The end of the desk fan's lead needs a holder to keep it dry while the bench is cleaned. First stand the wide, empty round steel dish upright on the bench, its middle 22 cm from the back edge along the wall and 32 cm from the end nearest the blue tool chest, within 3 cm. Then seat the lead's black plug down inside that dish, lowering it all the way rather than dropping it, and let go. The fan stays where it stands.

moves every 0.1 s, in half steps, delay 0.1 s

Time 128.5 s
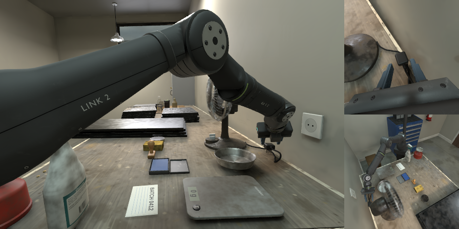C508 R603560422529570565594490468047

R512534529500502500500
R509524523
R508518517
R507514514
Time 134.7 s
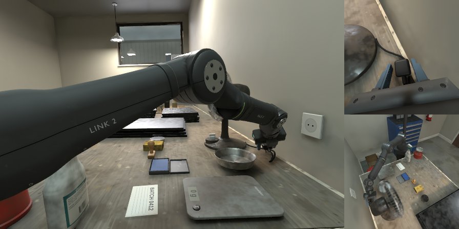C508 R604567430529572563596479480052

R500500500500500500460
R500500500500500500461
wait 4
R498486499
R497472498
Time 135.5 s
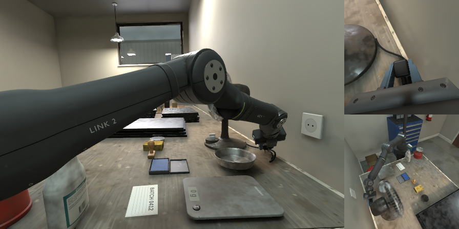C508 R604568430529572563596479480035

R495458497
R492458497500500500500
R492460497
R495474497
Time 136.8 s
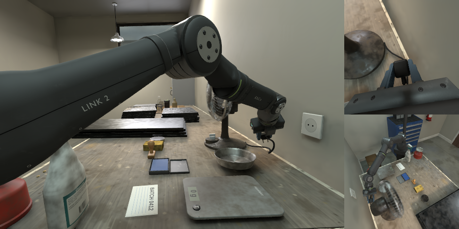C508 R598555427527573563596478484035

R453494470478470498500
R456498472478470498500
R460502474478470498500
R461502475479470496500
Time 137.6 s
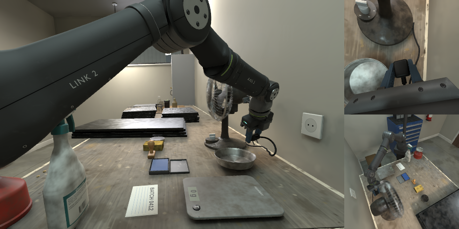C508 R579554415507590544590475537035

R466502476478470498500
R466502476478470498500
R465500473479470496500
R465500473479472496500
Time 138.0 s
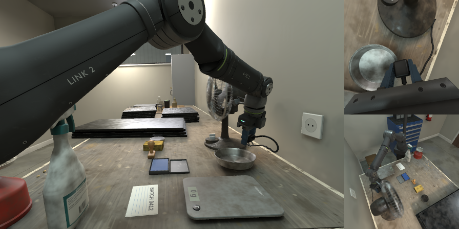C508 R572554410500596530578481560035

R462502473477472495500
R464504472477472495500
R460508469479470496500
R459520468478472498500
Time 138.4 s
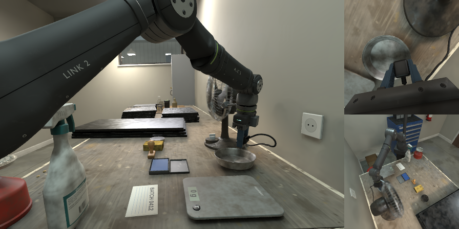C508 R565555404499599516564489576035

R466538476482478498500
R476550482488484497500
R488544490
R495526497
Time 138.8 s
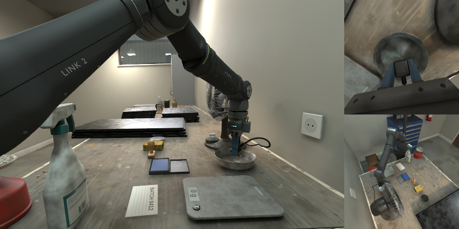C508 R557564399499600502549499587035

R500518500
R500514500
hold
hold
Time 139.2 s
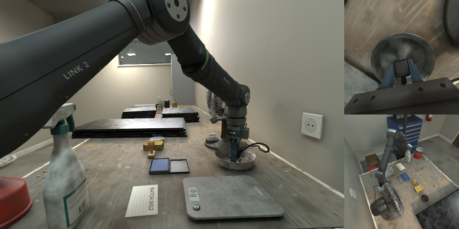C508 R557567399499600502549498587035

hold
R500502500
R500506500
R500508500
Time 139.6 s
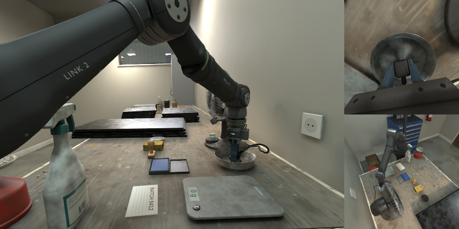C508 R557568399500600502549498587035

R500500500
hold
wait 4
R501500498500500500517
hold
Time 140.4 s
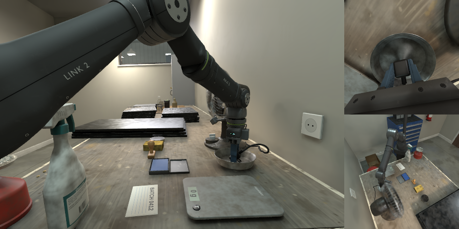C508 R557568399499600502549498587035

hold
R500500500500500500500
hold
hold
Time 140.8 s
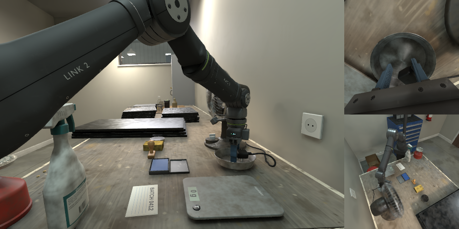C508 R557568399499600502549498587052

R500494500
R500480500
R500462500
R500448500
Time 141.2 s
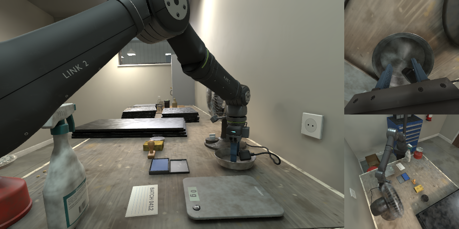C508 R557565399499600502549498587052

R500434493
R500422481
R501422472
R501434465
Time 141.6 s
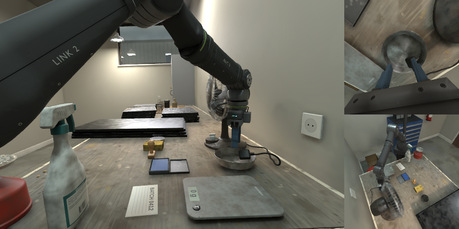C508 R557550396500600502549498587052

R501448462
R501464469
R500478481
hold
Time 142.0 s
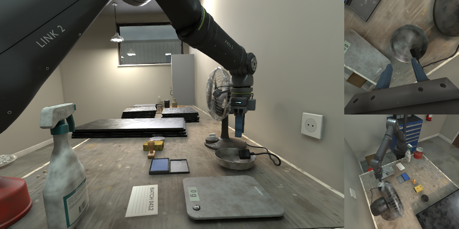C508 R557539389499600502549498587052

hold
R500502500
hold
hold
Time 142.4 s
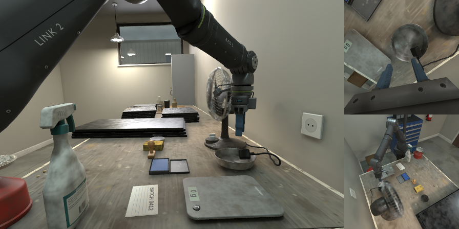C508 R557539388499600502549498587052

hold
hold
hold
hold
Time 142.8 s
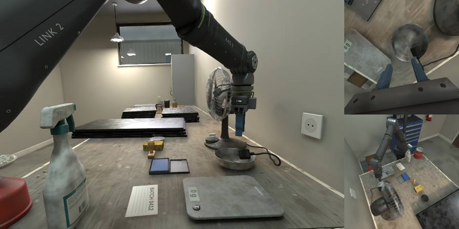C508 R557539388499600502549498587052

hold
hold
hold
hold
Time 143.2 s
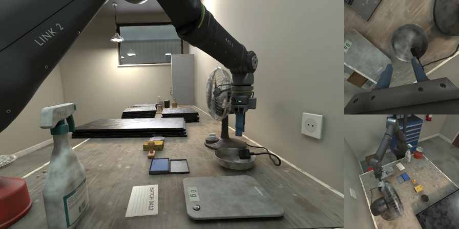C508 R557539388499600502549498587052

done
